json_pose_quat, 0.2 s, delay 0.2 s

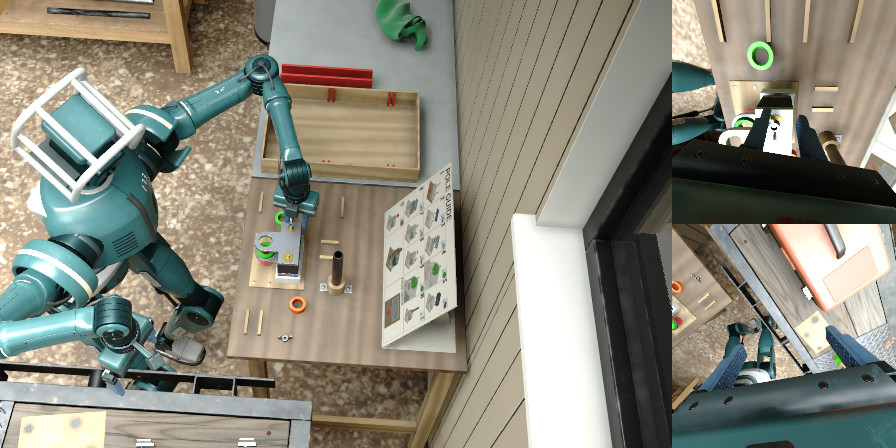R 342 -337 411, 0 0 -100, 0 -100 0, 110. L 411 268 129, 0 0 -100, 99 13 0, 36. Base. Camera 895 -754 1871, -18 51 -84, 92 39 4
{"right": {"position": [0.342, -0.337, 0.411], "rotation": [0.000, -1.000, 0.000, 0.000], "gripper": 0.110}, "left": {"position": [0.411, 0.268, 0.129], "rotation": [0.001, 0.659, 0.752, -0.002], "gripper": 0.036}, "base": [0.000, 0.000, 0.000]}

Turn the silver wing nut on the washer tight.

{"right": {"position": [0.342, -0.338, 0.411]}, "left": {"position": [0.436, 0.276, 0.128], "rotation": [-0.001, 0.520, 0.854, 0.000]}}
